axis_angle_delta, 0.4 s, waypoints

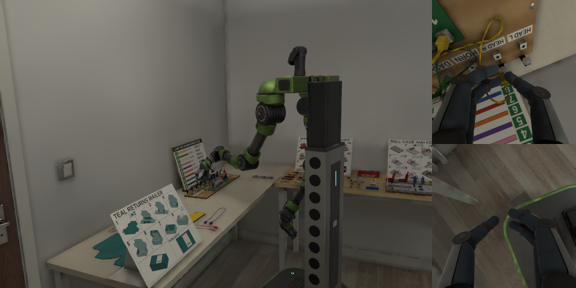R 195 -202 485, -13 -44 -89, -96 29 -1, 15, tips 0 -17 146, 12 16 147, -12 15 146. L 707 136 872, 39 27 -88, 7 94 33, 6, tips 0 9 145, 12 -17 146, -12 -10 145. Base. Camera -875 1744 1500, 65 -74 -17, -75 -65 -4

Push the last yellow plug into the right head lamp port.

right position: 0.0 0.0 0.0; gripper: 1.5; thumb: 0.0 0.0 0.0; index: 0.0 0.0 0.0; middle: 0.0 0.0 0.0
left position: 0.0 0.0 -2.6; rotation: -0.59 -0.80 0.08 0.3; gripper: 0.0; thumb: 0.0 -1.2 -0.5; index: 0.0 -0.1 0.0; middle: 0.0 2.0 -1.0
base: 0.0 0.0 0.0
